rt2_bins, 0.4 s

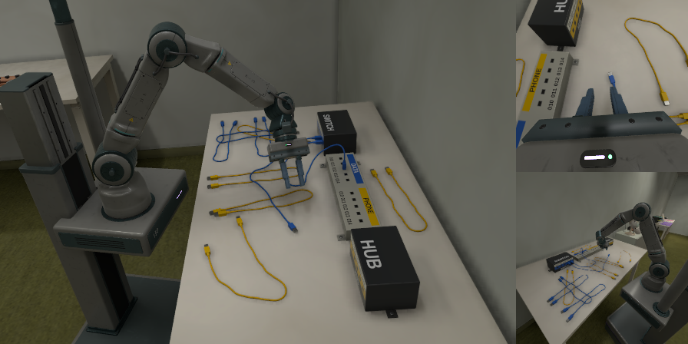R 579 38 107, 26 -58 -77, -92 -39 -1, 30. Base. Camera 755 -984 816, -22 81 -54, 97 21 -8

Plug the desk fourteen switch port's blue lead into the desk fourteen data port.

0 126 86 94 103 118 174 186 128 128 128
